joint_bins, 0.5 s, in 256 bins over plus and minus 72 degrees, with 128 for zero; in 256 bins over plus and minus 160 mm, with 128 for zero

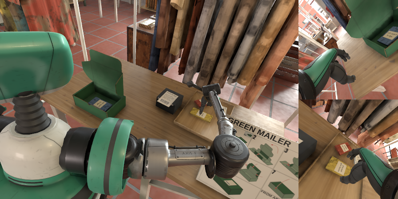R joints 103 87 -94 90 68 -56 38, 545 -561 71, 0 0 -100, 88 -47 0, 72, tips 15 4 125, 23 91 125, 6 90 125, -10 40 66, -21 39 60. L joints 78 76 -57 107 91 -56 -5, 563 283 140, 12 -7 -99, -83 55 -14, 59, tips 14 -9 124, 24 -84 125, 6 -84 125, -9 -40 66, -22 -39 60. Torso joints 174. Base. Camera -175 -291 714, 75 3 -66, 11 -99 7

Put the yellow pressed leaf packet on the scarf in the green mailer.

122 127 125 126 127 137 130 190 128 128 128 128 128 128 128 128 128 128 128 128 128 128 128 128 128 128 128 128 128 128 159 128 128 128 128 128 128 128 128 128 128 128 128 128 128 128 128 128 128 128
